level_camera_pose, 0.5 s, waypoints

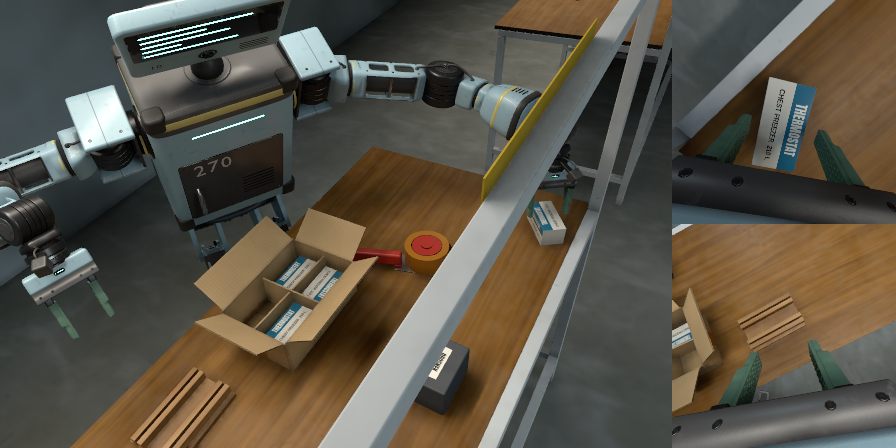R -513 713 620, 34 86 -37, -74 0 -68, 58. L 445 901 1050, 0 99 -17, -100 -1 -4, 78. Base. Camera 967, -6 65 76, 100 10 0
R372678405534586463426500432058 L611725512500599483400499496078 B500500500

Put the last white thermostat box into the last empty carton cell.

L611729512501599483400500496078
